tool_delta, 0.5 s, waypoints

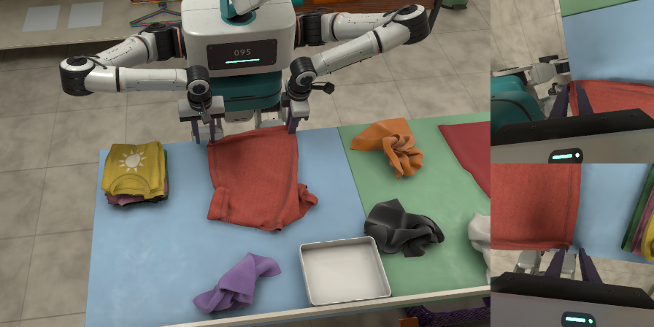R -135 1091 916, -1 100 6, -99 0 -12, 34. L 136 1091 962, -5 99 11, 12 11 -99, 19. Base. Camera 1115, -1 80 60, 100 1 0

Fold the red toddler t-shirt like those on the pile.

R500501500500500500499 L500498498501500500516
